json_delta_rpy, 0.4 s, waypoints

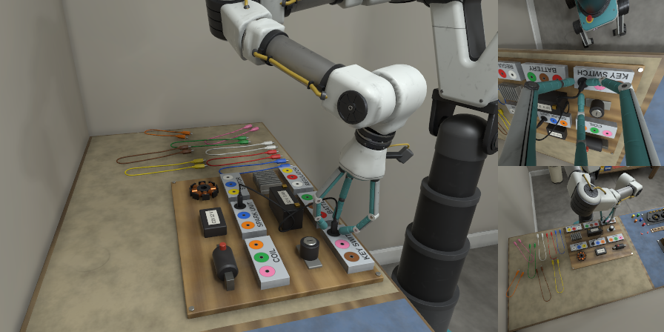R 311 -49 42, 1 -26 -97, 74 65 -17, 29, tips 0 -22 199, 16 9 199, -20 12 200. Base. Camera 785 384 474, -48 -76 -44, -85 53 0

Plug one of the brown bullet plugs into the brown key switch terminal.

{"arm": {"position": {"x": 1.6, "y": -18.7, "z": 97.2}, "rotation": {"roll": 7.1, "pitch": 0.6, "yaw": -14.2}, "grip": 0.16, "thumb": {"thumb_x": 0.0, "thumb_y": 0.2, "thumb_z": 0.1}, "index": {"index_x": 0.2, "index_y": 0.2, "index_z": -0.4}, "middle": {"middle_x": 0.0, "middle_y": 0.2, "middle_z": -0.5}}, "base": {"forward": 0.0, "left": 0.1, "turn_left": 0.0}}
